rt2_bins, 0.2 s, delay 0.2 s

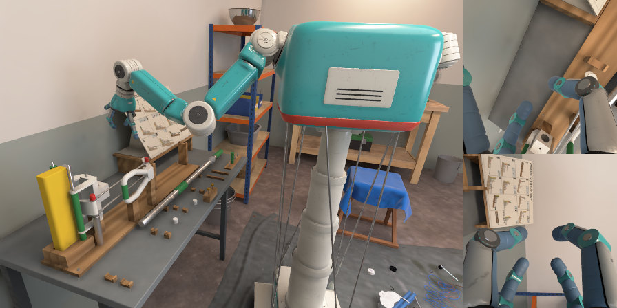R 308 124 433, 3 100 -3, 71 0 70, 42, tips 0 -28 123, 28 0 123, 0 28 123, -28 0 123. L -13 779 304, 20 34 -92, 85 -53 -1, 30, tips 0 22 123, 96 0 109, 0 -22 123, -96 0 109. Base. Camera -920 295 584, 93 7 -37, 9 -99 4

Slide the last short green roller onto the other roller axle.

0 128 128 128 128 128 128 170 128 128 128 128 128 128 128 128 128 128 128 128 167 107 121 127 129 116 194 128 128 128 128 128 128 128 128 128 128 128 128 128 128 128
